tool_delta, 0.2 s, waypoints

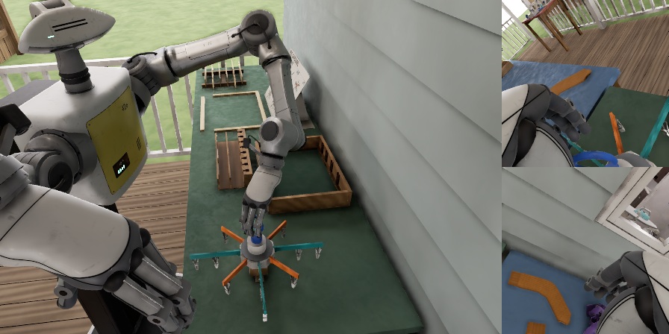R -139 305 196, 0 100 0, 99 0 -17, 104, tips 9 -10 133, 25 112 135, 7 113 135, -11 113 131. L -11 645 640, 0 100 0, 42 0 91, 72, tips 11 -7 134, 25 -95 135, 7 -95 135, -11 -95 131. Base. Camera 852, -2 59 80, 100 4 0

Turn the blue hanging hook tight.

R500499500500500500500 L500500501500500500501t500499500i500500500m500500500r500500500 B500500500
